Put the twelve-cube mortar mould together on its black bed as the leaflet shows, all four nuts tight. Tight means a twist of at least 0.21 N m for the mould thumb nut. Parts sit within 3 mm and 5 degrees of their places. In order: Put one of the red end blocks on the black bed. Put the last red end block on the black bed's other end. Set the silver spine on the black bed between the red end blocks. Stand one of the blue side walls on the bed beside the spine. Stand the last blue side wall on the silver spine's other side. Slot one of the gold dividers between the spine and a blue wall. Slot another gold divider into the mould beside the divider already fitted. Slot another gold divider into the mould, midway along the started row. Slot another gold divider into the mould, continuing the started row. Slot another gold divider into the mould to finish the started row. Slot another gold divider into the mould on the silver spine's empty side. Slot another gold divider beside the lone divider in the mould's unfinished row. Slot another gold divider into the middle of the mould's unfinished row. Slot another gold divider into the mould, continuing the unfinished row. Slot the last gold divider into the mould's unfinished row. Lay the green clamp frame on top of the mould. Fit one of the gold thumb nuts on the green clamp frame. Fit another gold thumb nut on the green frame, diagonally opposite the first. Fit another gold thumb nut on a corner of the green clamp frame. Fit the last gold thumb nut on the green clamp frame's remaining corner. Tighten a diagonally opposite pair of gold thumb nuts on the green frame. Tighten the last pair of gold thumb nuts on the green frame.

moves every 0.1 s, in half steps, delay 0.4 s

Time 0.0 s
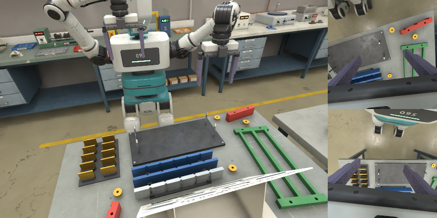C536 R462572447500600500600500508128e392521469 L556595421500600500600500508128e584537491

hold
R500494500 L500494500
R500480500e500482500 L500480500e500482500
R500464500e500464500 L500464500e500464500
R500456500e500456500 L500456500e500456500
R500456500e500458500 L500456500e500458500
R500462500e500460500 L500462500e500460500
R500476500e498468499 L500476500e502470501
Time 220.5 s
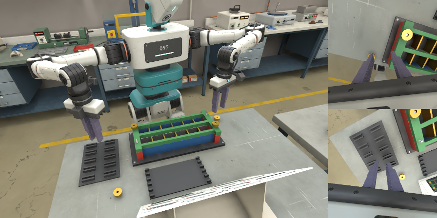C536 R434623373500600499594499465023e378568423 L567633426499600499425499434050e618562482

L500544503
L500528500
L500514500500500500500
L500506500
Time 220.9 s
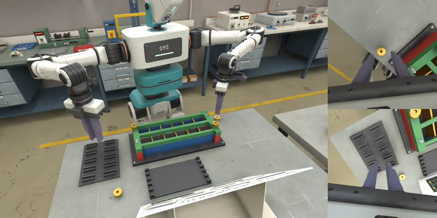C536 R434623373500600499594499465023e378568423 L571646437499600499459499409050e623568492

hold
hold
L500506500
L500512500
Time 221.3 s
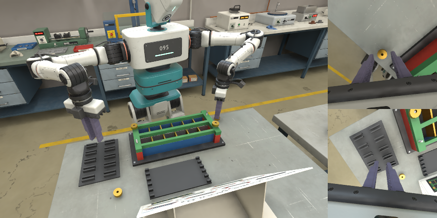C536 R434623373500600499594499465023e378568423 L572653438500600499460499408050e623571491

L500522500e496500492
L500530500e498502493
L500524500e498510496
L500516500500498500500
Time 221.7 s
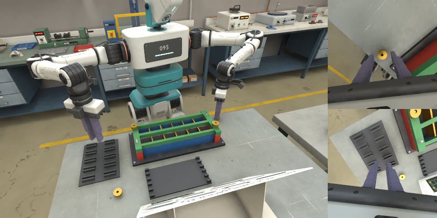C536 R434623373500600499594499465023e378568423 L572654438500600499460499408050e623571491

hold
L500502500
hold
hold
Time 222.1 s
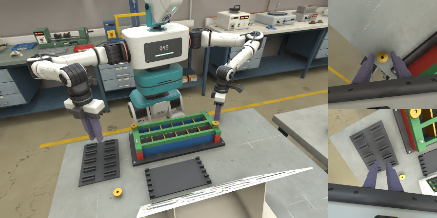C536 R434623373500600499594499465023e378568423 L572660438500600500461500408050e622573490

L499500502500500500460
L499500502500500500460
L500500500500500500460
L500500500500500500460
L500500500500500500490
L500500500500500500490
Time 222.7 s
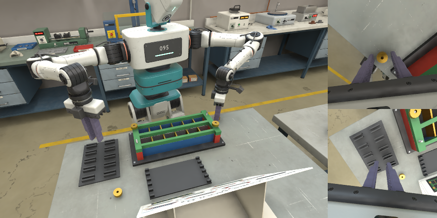C536 R434623373500600499594499465023e378568423 L571660438500600500461499408050e622573490

L500496500500500500490
L500486500
L496466495500490500500
L490446490500472500500
L481432486500448500500
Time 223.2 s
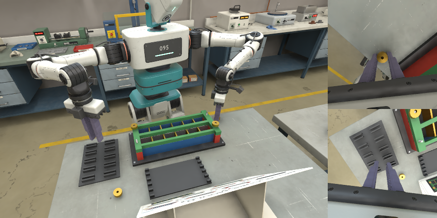C536 R434623373500600499594499465023e378568423 L571660438500600500461500408030e622573490

L471424479500426500500
L466422475503412500500e479458462
L465428474503406500500e477454463
L465446474500406500500e476466465
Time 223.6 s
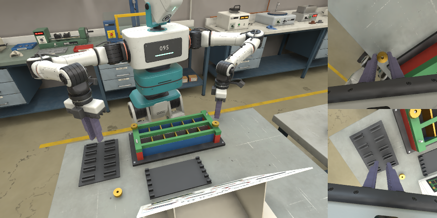C536 R434623373500600499594499465023e378568423 L570651437500600499476499403030e622571490

L466466472500406500500e476476465
L466482472500406500500e475482464
L465494474500408500500e475486467
L469500477499422502500e477492471
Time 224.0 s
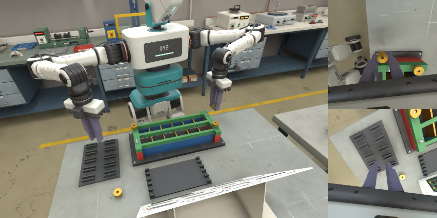C536 R434623373500600499594500465023e378568423 L562635431500600500542500409030e618562483

L479504485499444502500e484496481
L487506490499466502500
L495506496
L498504499500498500500
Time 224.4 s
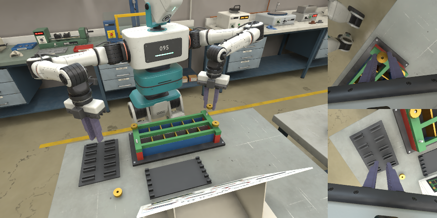C536 R434623373500600499594500465023e378568423 L555631425500600500591500458030e612558474

hold
hold
L502500501500500500500
hold
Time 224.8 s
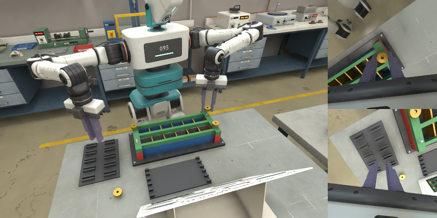C536 R434623373500600499594499465023e378568423 L553633423500600500598500479030e610557472

hold
hold
L498502499
L498506499
L500510500
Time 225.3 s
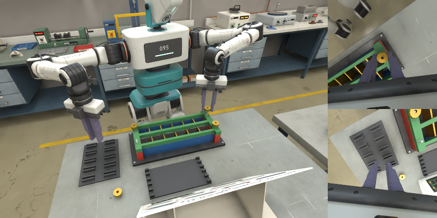C536 R434623373500600499594499465023e378568423 L553633423500600500598500479030e610557472

L500512500
L500510500
L500510500
L500510500
L499510502
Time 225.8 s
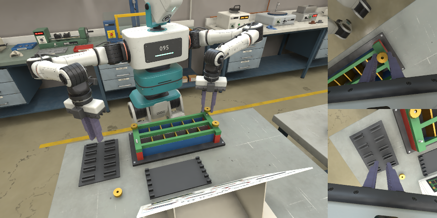C536 R434623373500600499594499465023e378568423 L553634423500600500598500479030e610558471

L499510502
L500512500
L500510500
L500500500
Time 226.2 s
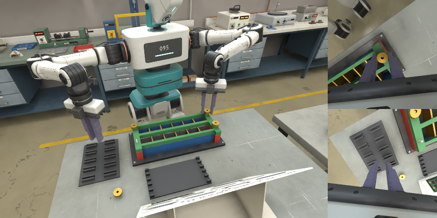C536 R434623373500600499594499465023e378568423 L553637423500600500598500479030e610559471

hold
hold
hold
hold
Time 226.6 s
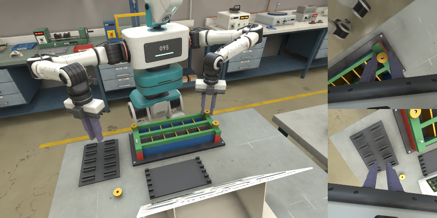C536 R434623373500600499594499465023e378568423 L553638423500600500598500479030e610560471

hold
L499500502500546500500
L499500502500590500500
L499500502500604500500e500504500
L499500502500606500500
L499500502500608500500
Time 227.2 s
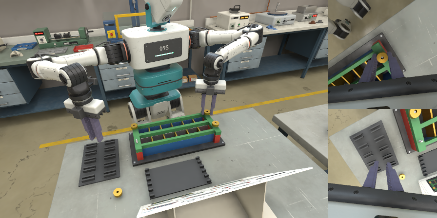C536 R434623373500600499594499465023e378568423 L553638423500600500597500474030e610560471

L499500502500608500500
L499500502500606500500e498506496
L500500500500606500500
L500500500500608500500e498500499
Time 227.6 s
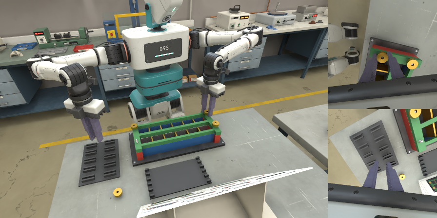C536 R434623373500600499594499465023e378568423 L552638423500600500548500412030e610562471

L500500500500608500500
L500500500500606500500
L500500500500606500500
L500500500500608500500e500500500
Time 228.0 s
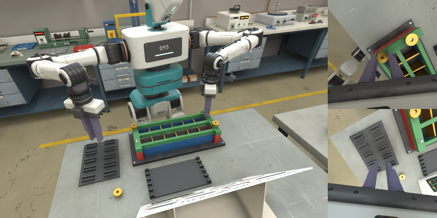C536 R434623373500600499594499465023e378567423 L552638423500600500468500405030e611564471

L500500500500608500500
L500500500500606500500
L500500500500598500500
L500500500500562500500
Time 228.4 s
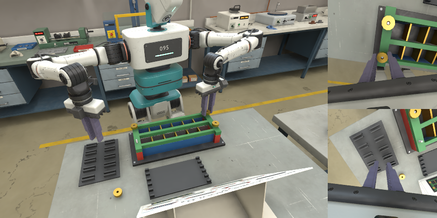C536 R434623373500600499594499465023e378568423 L553638424500600500409500459030e611565471

hold
hold
hold
R504502491500504500527 L500502500500500500520
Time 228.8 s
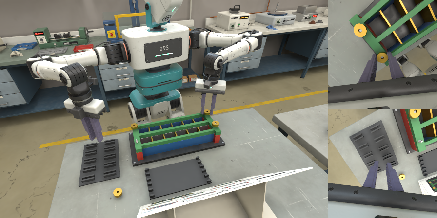C536 R434623373500600499594499465023e378568423 L553638424500600500405500532030e611567471

R513504480500508500500
R523514462500514500500
R530526445500520500500
R535540436500524500500
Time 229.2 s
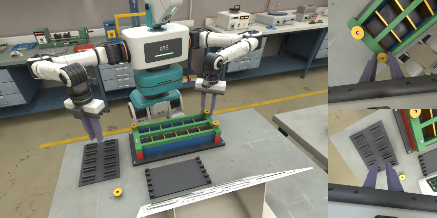C536 R434623373500600499594499465023e378568423 L553638424500600500407500536030e611567471

R539552434500526500500 L500498500
R539558434498526499500 L500490500
R537560433498524499500 L500480500e499482502
R536560435497524500500 L500460500
